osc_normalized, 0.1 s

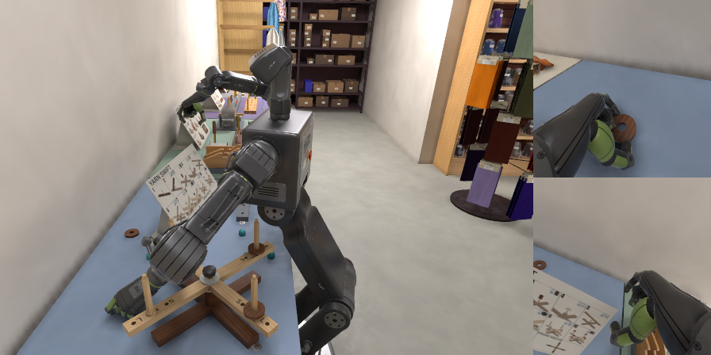R 462 -264 375, 1 1 -100, 100 0 1, 39, tips 15 10 115, 15 84 115, 6 43 74, -10 41 66, -21 39 60. L 378 383 2, 42 -24 -88, -49 -87 1, 32, tips 15 -14 109, 15 -79 109, 7 -43 74, -10 -40 66, -22 -39 59. Base. Camera -213 1007 772, 24 -88 -42, -96 -27 1

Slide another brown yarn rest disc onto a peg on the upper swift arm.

[-0.003, 0.000, 0.001, 0.000, 0.000, 0.000, 0.19, 0.000, 0.000, 0.000, 0.000, 0.000, 0.000, 0.000, 0.000, 0.000, 0.000, 0.000, 0.000, 0.000, 0.000, 0.000, 0.000, 0.000, 0.000, 0.000, 0.000, 0.000, 0.37, -0.003, 0.019, 0.026, -0.004, -0.014, 0.014, 0.000, 0.000, 0.000, 0.000, 0.000, 0.000, 0.000, 0.000, 0.000, 0.000, 0.000, 0.000]
